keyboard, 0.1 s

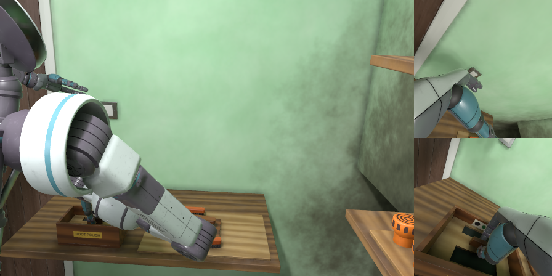R -420 731 1267, 0 100 10, 18 -10 98, 5, tips 21 41 153, 24 76 155, 9 56 79. L -530 253 1499, 98 20 -2, 5 -34 -94, 119, tips 21 14 152, 30 -130 154, 6 -130 154. Camera 811, 1 29 96, 100 -3 0

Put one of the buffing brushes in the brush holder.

R> r11 thumb 0 -1 0 middle 0 -1 2
